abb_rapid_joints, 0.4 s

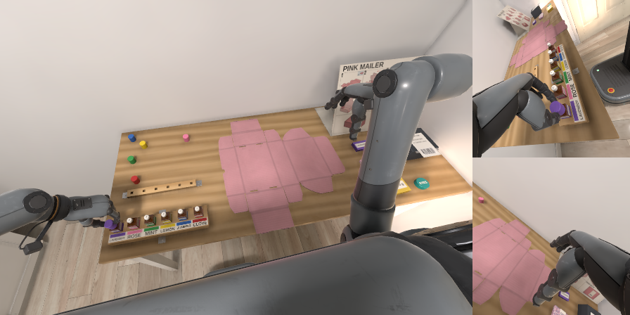R joints 6 15 24 138 25 -111 -3, 436 -382 321, 0 0 -100, 100 0 0, 96, tips 17 -13 122, 29 106 123, 6 107 125, -18 107 121. L joints 16 96 -53 121 108 -33 -61, 376 335 93, -3 10 -99, -29 95 10, 9, tips 17 -28 123, 25 -63 125, 6 -45 63, -14 -43 56. Torso joints 771. Base. Camera 119 -15 713, 54 -12 -83, -21 -98 0
T_ROB_R: MoveAbsJ [6.2,15.4,23.5,138.1,25.2,-111.0,-2.6], vmax, fine, tool0;
T_ROB_R: g_MoveTo 96.0;
T_ROB_R: Set_thumb [16.9,-12.7,121.9];
T_ROB_R: Set_index [29.1,106.0,123.5];
T_ROB_R: Set_middle [5.6,107.0,124.6];
T_ROB_R: Set_ring [-18.0,106.8,121.1];
T_ROB_L: MoveAbsJ [16.4,95.6,-53.4,121.0,107.6,-33.2,-60.8], vmax, fine, tool0;
T_ROB_L: g_MoveTo 9.3;
T_ROB_L: Set_thumb [16.7,-28.4,123.2];
T_ROB_L: Set_index [25.0,-63.2,125.0];
T_ROB_L: Set_middle [5.6,-45.2,63.2];
T_ROB_L: Set_ring [-13.6,-43.3,56.1];
Set_torso [770.6];
Set_base [0.0,0.0,0.0];

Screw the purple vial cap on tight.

T_ROB_R: MoveAbsJ [6.1,15.4,23.6,138.1,25.3,-111.0,-2.6], vmax, fine, tool0;
T_ROB_L: MoveAbsJ [24.5,82.8,-52.1,111.5,107.4,-68.4,-101.0], vmax, fine, tool0;
T_ROB_L: g_MoveTo 0.0;
T_ROB_L: Set_thumb [20.6,-47.3,117.2];
T_ROB_L: Set_index [22.9,-43.5,117.6];
T_ROB_L: Set_middle [5.6,-45.3,63.2];
T_ROB_L: Set_ring [-13.4,-43.4,56.1];
Set_base [0.1,0.0,0.0];
